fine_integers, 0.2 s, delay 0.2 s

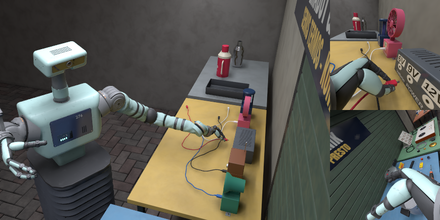R 455 -252 530, 63 77 -12, 72 -63 -27, 81, tips 13 -10 103, 18 89 104, 3 90 105. L 322 798 41, 63 43 -65, 56 -83 0, 5, tips 14 -24 104, 14 -46 106, 6 -38 53. Base. Camera 1150 -420 1033, -65 58 -49, 67 75 1
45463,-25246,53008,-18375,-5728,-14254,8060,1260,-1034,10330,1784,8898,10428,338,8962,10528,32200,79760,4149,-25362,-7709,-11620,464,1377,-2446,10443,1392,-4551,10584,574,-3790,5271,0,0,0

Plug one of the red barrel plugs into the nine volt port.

45468,-25244,53029,-18364,-5720,-14258,8060,1258,-1031,10331,1784,8896,10429,337,8961,10529,34173,80892,4306,-25312,-7808,-11583,0,1411,-3388,10203,1564,-3681,10188,574,-3741,5326,-4,1,1
